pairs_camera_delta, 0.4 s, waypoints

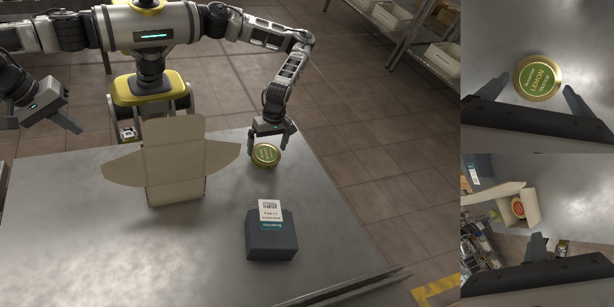R -357 -59 678, 40 48 78, -87 48 15, 0. L 121 -15 970, -7 76 65, -95 15 -28, 110. Base. Camera 745, 12 -66 -75

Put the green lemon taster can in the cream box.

R: position x=+0 y=+0 z=+0 | L: position x=-2 y=+15 z=+13 rotation rx=-0.2 ry=+0.0 rz=-0.1 | base forward=+0 left=+0 turn_left=+0.0
